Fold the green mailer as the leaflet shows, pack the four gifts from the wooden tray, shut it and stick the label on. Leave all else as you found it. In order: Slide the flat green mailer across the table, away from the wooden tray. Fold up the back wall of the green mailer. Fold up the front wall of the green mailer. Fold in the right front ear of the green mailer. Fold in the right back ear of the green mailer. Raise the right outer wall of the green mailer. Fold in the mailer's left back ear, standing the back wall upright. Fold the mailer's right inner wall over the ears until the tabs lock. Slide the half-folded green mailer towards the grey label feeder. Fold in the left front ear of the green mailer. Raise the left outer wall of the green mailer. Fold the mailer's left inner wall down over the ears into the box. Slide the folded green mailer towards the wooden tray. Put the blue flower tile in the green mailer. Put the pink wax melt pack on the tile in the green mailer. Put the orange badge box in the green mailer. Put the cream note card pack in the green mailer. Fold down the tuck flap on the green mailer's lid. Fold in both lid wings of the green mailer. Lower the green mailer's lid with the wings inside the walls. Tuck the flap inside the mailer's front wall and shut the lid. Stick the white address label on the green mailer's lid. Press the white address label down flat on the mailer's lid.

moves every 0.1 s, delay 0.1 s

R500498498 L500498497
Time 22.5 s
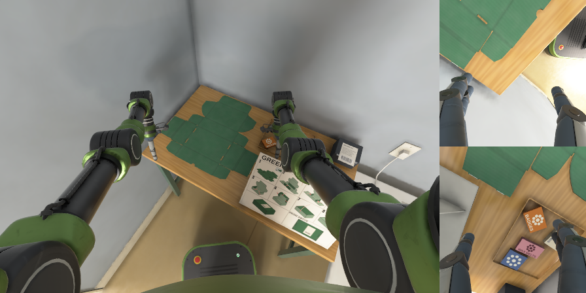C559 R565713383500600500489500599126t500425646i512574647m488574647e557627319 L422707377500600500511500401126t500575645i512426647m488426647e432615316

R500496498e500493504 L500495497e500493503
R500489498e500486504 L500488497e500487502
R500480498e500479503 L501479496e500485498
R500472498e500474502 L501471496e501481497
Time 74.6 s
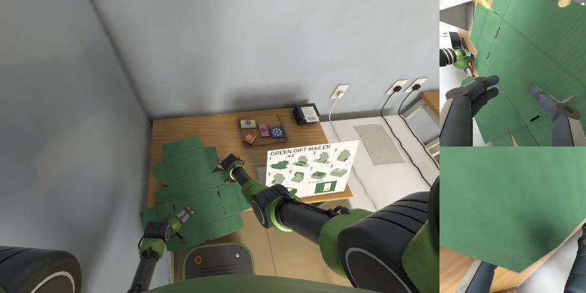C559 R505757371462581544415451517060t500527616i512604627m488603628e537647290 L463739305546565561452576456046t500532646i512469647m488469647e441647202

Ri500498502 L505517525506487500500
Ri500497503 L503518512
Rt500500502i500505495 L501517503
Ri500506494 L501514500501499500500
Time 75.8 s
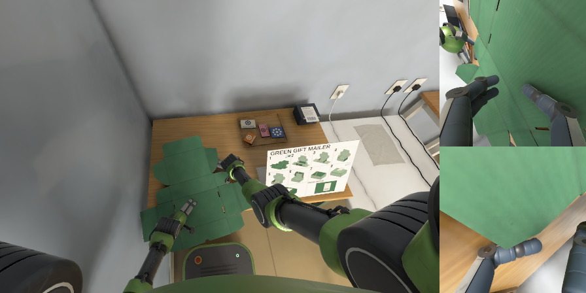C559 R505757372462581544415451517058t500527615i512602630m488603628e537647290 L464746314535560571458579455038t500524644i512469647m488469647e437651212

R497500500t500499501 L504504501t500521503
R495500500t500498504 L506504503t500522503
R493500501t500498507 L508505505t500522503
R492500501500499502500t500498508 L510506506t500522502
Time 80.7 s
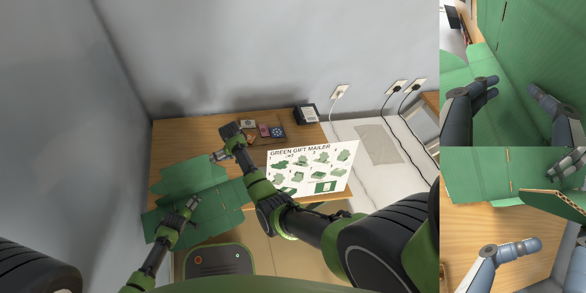C559 R503718364464592487414462467059t500528617i512604627m488603628e541650285 L469745318535560572458579455046t500532646i512469647m488469647e436652216

R502475563502510494500
R509476556502514495500
R514477525501519496500
R516477490501522497500i500501499
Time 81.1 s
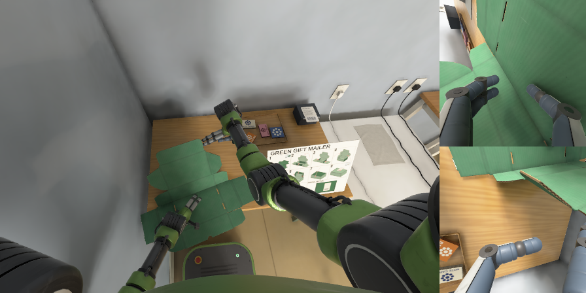C559 R504710384469595492408468478059t500528617i512605627m488603628e534639303 L469745318535560571458578454046t500532645i512469647m488469647e436652216

R515480459501523498500i500499500
R515483444501524499500i500499501 L502508499t500526501
R514493437500524501500
R512502436500524503500i500502498
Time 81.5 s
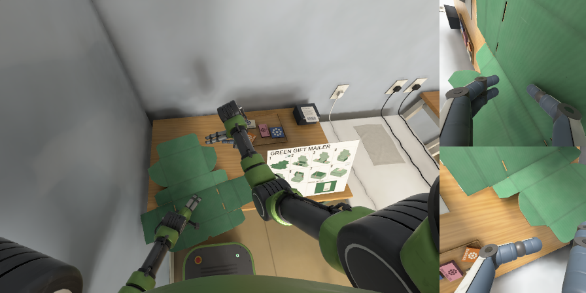C559 R509703373471596502404471503057t500528617i512602630m488603628e538645294 L469745318535560571458578455046t500532645i512469647m488469647e436652216

R511509435501523504500
R511511438502522505500i500501499
R508508456502515504500
R505505476
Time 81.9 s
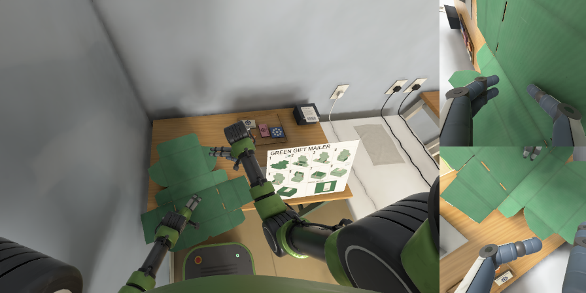C559 R513706352468594512410466527058t500528617i512602630m488603628e545653273 L469745318535560572458578455046t500532645i512469647m488469647e436652217

hold
hold
hold
hold
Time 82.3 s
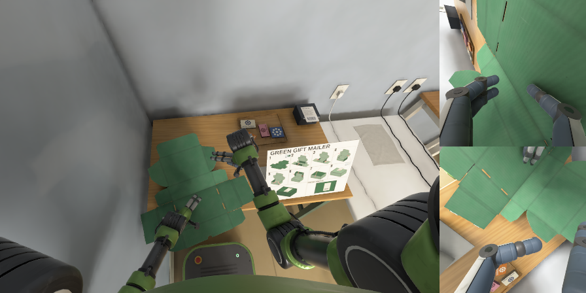C559 R513706348467593514412465531058t500528617i512602630m488603628e548655266 L469745318535560572458579455046t500533646i512469647m488469647e436652217

R500500501
hold
R500501502
hold
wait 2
